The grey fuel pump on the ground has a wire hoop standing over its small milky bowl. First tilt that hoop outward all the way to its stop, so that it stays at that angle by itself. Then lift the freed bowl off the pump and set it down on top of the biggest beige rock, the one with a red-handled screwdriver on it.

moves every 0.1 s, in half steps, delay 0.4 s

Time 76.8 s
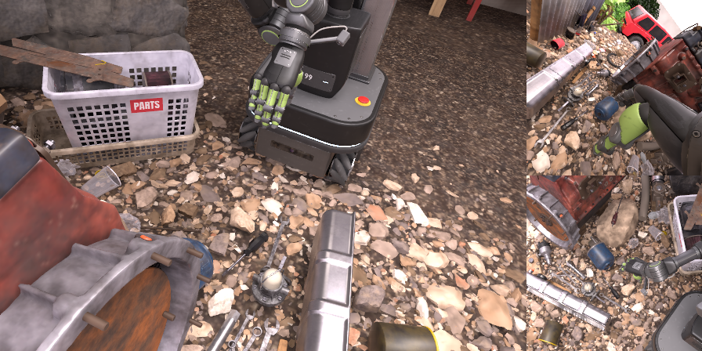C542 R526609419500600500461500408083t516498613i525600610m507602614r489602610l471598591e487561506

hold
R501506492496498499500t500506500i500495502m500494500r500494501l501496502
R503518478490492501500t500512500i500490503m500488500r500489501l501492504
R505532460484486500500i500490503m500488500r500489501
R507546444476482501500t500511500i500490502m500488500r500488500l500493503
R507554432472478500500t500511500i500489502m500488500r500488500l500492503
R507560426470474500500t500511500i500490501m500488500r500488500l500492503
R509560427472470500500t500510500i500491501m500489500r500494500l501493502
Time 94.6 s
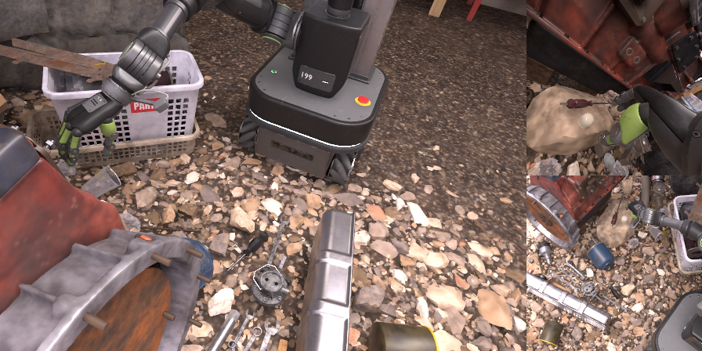C542 R431635398487599489426483435058t516513614i525587613m506587615r489587612l472584597e479577493

hold
hold
hold
hold
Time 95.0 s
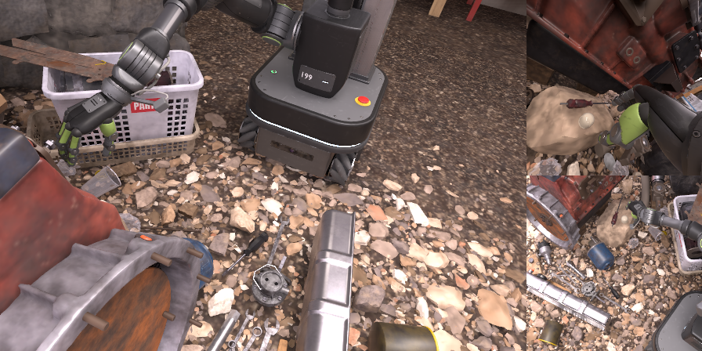C542 R431635398487599489426483435058t516513614i525587613m506587615r489587612l472584597e479577493

done
